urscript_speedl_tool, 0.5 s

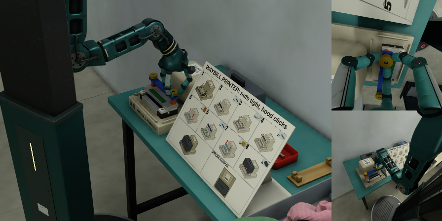R 26 859 1419, 0 100 0, -99 0 -15, 29, tips 0 -25 152, 18 10 153, -19 11 153. Base. Camera 994, 0 55 83, 100 0 0

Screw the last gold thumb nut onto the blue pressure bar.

speedl(in_tool([-0.002, 0.000, 0.000, 0.01, -0.01, 1.89]), a=5)
rq_move(240)
set_thumb([0.000, 0.024, -0.008])
set_index([-0.024, -0.013, -0.013])
set_middle([0.029, -0.016, -0.014])
set_base([0.000, 0.000, 0.000])
